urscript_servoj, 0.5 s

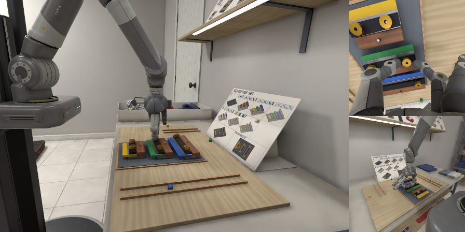R joints 11 24 11 123 -13 38 -87, 503 3 74, 1 4 -100, 17 98 5, 31, tips 0 -28 176, 30 124 157, 0 26 178, -30 124 157. Torso joints 733. Base. Camera 449 -776 341, 16 96 -23, 99 -16 4
servoj([0.1935, 0.4180, 0.1958, 2.1501, -0.2347, 0.6607, -1.5253])
rq_move(204)
set_thumb([0.000, -0.028, 0.176])
set_index([0.030, 0.124, 0.157])
set_middle([0.000, 0.026, 0.178])
set_ring([-0.030, 0.124, 0.157])
set_torso([0.733])
set_base([0.000, 0.000, 0.0000])

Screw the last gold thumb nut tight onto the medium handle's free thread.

servoj([0.3813, 0.4706, 0.4230, 2.1096, -0.4556, 0.7558, -2.4799])
set_middle([0.000, 0.025, 0.178])
set_base([0.000, 0.000, 0.0003])
